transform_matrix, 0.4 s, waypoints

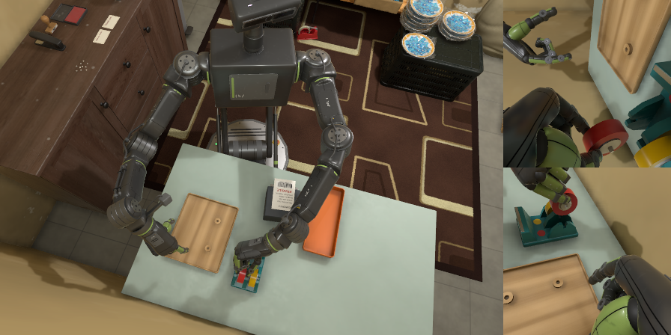R 593 -256 130, -28 20 -94, 88 45 -16, 59, tips 15 -4 125, 15 97 125, 6 44 74, -10 41 66, -22 39 59. L 709 -59 130, 73 -24 -64, 32 95 0, 6, tips 15 -32 124, 15 -61 125, 7 -45 63, -10 -43 56, -22 -42 51. Base. Camera 750 -68 1065, -38 5 -93, 5 100 4
right matrix: -0.387 0.879 -0.278 0.593 0.872 0.447 0.201 -0.256 0.301 -0.164 -0.939 0.130; gripper: 0.059; thumb: 0.015 -0.004 0.125; index: 0.015 0.097 0.125; middle: 0.006 0.044 0.074; ring: -0.010 0.041 0.066; little: -0.022 0.039 0.059
left matrix: -0.607 0.319 0.728 0.709 0.208 0.948 -0.242 -0.059 -0.767 0.005 -0.641 0.130; gripper: 0.006; thumb: 0.015 -0.032 0.124; index: 0.015 -0.061 0.125; middle: 0.007 -0.045 0.063; ring: -0.010 -0.043 0.056; little: -0.022 -0.042 0.051
base: 0.000 0.000 0.000

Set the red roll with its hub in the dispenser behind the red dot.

right matrix: -0.387 0.879 -0.278 0.593 0.872 0.447 0.201 -0.256 0.301 -0.164 -0.939 0.129; gripper: 0.058; thumb: 0.014 -0.004 0.124; ring: -0.010 0.041 0.065
left matrix: -0.598 0.317 0.736 0.709 0.217 0.948 -0.232 -0.061 -0.771 0.021 -0.636 0.126; gripper: 0.000; thumb: 0.016 -0.042 0.121; index: 0.016 -0.052 0.122; ring: -0.011 -0.043 0.055; little: -0.022 -0.042 0.050
